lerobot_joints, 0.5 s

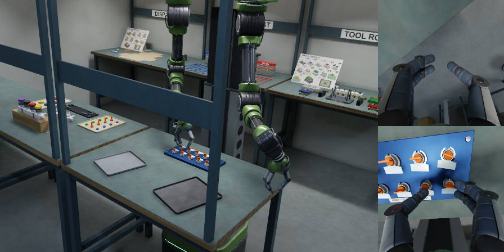R joints -38 -31 110 37 -56 115, 214 -45 876, 1 1 -100, -2 -100 -1, 50, tips 0 -33 144, 12 34 147, -12 33 147. L joints 42 14 74 -40 -93 -83, 378 580 913, 0 0 -100, -75 66 0, 24, tips 0 21 145, 12 -20 147, -12 -20 146. Torso joints 800. Base. Camera 1707 1076 1727, -75 -55 -37, -60 80 4
{"right_j1.pos": -38.3, "right_j2.pos": -31.3, "right_j3.pos": 110.1, "right_j4.pos": 36.7, "right_j5.pos": -55.8, "right_j6.pos": 114.6, "right_grip.pos": 39, "right_thumb_x.pos": 0.0, "right_thumb_y.pos": -33.2, "right_thumb_z.pos": 144.0, "right_index_x.pos": 11.5, "right_index_y.pos": 33.9, "right_index_z.pos": 146.9, "right_middle_x.pos": -11.5, "right_middle_y.pos": 33.5, "right_middle_z.pos": 147.0, "left_j1.pos": 41.6, "left_j2.pos": 14.0, "left_j3.pos": 73.7, "left_j4.pos": -39.6, "left_j5.pos": -92.5, "left_j6.pos": -83.1, "left_grip.pos": 19, "left_thumb_x.pos": 0.0, "left_thumb_y.pos": 21.2, "left_thumb_z.pos": 145.3, "left_index_x.pos": 11.5, "left_index_y.pos": -20.1, "left_index_z.pos": 146.9, "left_middle_x.pos": -11.5, "left_middle_y.pos": -19.7, "left_middle_z.pos": 146.3, "t1.pos": 800.3, "forward.pos": 0.0, "left.pos": 0.0, "turn_left.pos": 0.0}

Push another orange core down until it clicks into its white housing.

{"right_j1.pos": -38.6, "right_j2.pos": -30.9, "right_j3.pos": 107.0, "right_j4.pos": 36.1, "right_j5.pos": -54.5, "right_j6.pos": 114.2, "right_grip.pos": 43, "right_thumb_x.pos": 0.0, "right_thumb_y.pos": -37.6, "right_thumb_z.pos": 147.5, "right_index_x.pos": 11.5, "right_index_y.pos": 34.3, "right_index_z.pos": 147.0, "right_middle_x.pos": -11.5, "right_middle_y.pos": 33.0, "right_middle_z.pos": 147.0, "left_j1.pos": 41.6, "left_j2.pos": 14.1, "left_j3.pos": 73.8, "left_j4.pos": -39.7, "left_j5.pos": -92.7, "left_j6.pos": -83.2, "left_grip.pos": 19, "left_thumb_x.pos": 0.0, "left_thumb_y.pos": 20.5, "left_thumb_z.pos": 145.2, "left_index_x.pos": 11.5, "left_index_y.pos": -20.7, "left_index_z.pos": 146.9, "left_middle_x.pos": -11.5, "left_middle_y.pos": -19.4, "left_middle_z.pos": 146.4, "t1.pos": 798.5, "forward.pos": 0.1, "left.pos": 0.0, "turn_left.pos": 0.0}
